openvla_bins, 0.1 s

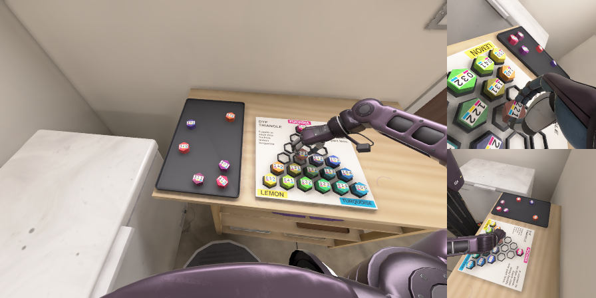R 271 11 573, 0 57 82, -99 -10 6, 28, tips 13 19 104, 20 58 105, 5 62 105, -8 35 48, -18 34 43. Base. Camera 1387, 0 -58 -82

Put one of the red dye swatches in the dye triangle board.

128 128 129 128 128 128 43 128 128 128 128 128 128 128 128 128 128 128 128 128 128 128 128 128 128
